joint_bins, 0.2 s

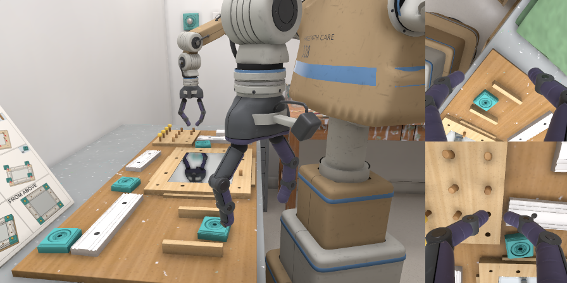R joints 106 60 -126 92 -67 7 -43, 369 -467 85, 0 1 -100, -96 29 1, 18, tips 0 -18 146, 0 17 146. L joints 118 51 -120 114 -75 12 -6, 356 348 171, 0 0 -100, 91 41 0, 80, tips 0 48 146, 0 -48 146. Torso joints 526. Base. Camera 465 691 374, -14 -94 -30, -99 16 -3

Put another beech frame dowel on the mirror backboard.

122 128 125 110 133 133 113 37 128 128 128 128 128 128 128 128 128 128 128 128 128 162 128 128 128 128 128 128 128 128 128 128
